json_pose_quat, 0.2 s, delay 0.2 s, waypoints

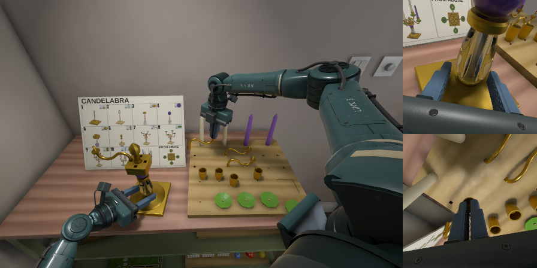R 525 -414 140, 3 4 -100, -95 -30 -4, 4. L 502 -107 44, 28 -90 -33, -96 -29 0, 54. Base. Head -35 37. Camera 99 -50 567, 65 -46 -61, -58 -81 0
{"right": {"position": [0.525, -0.414, 0.140], "rotation": [0.024, -0.807, 0.590, 0.000], "gripper": 0.004}, "left": {"position": [0.502, -0.107, 0.044], "rotation": [0.344, 0.654, -0.486, 0.467], "gripper": 0.054}, "base": [0.000, 0.000, 0.000], "head": [-0.619, 0.651]}

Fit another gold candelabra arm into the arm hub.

{"right": {"position": [0.541, -0.361, 0.196], "rotation": [0.019, -0.888, 0.459, -0.002], "gripper": 0.001}, "left": {"position": [0.501, -0.106, 0.038], "rotation": [0.338, 0.658, -0.492, 0.460]}}
